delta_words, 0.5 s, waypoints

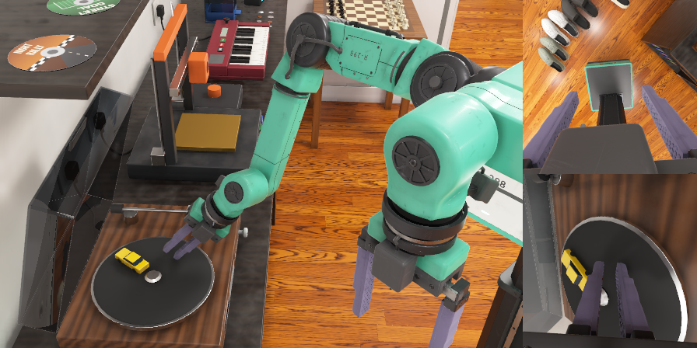R -173 815 830, -63 77 10, 76 64 -11, 15. L 139 478 371, 0 100 0, -66 0 75, 80. Camera 907, 0 60 80, 100 0 0

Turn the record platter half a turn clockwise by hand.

R right 18 down 3 near 82 cw 1 open 1 L up 1
